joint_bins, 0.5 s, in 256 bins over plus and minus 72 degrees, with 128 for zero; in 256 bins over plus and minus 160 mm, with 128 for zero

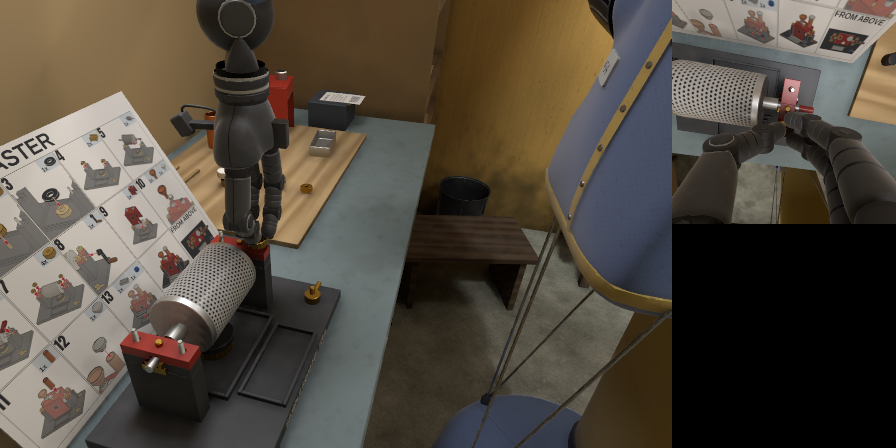R joints 130 -4 -123 109 -44 27 -69, 607 189 951, 0 -1 -100, 1 -100 1, 0, tips 0 -9 173, 15 9 177, -15 14 177. Torso joints 606. Camera 420 673 1293, 13 -83 -55, -98 -18 3

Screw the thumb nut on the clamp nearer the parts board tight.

118 133 139 126 111 124 220 0 128 131 126 128 126 126 128 126 127 127
